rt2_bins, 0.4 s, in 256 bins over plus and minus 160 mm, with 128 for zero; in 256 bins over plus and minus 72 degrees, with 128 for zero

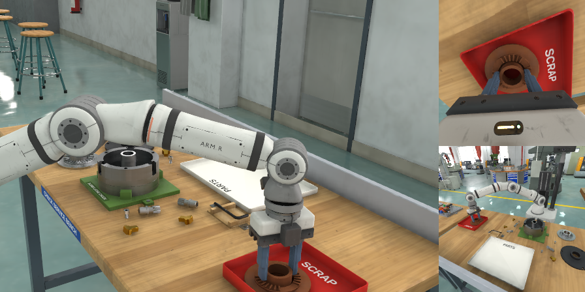R 625 -451 33, 0 -1 -100, 98 -19 0, 53. Camera 98 -1075 580, 49 80 -35, 86 -51 4

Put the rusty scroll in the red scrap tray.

0 128 128 128 128 128 128 86
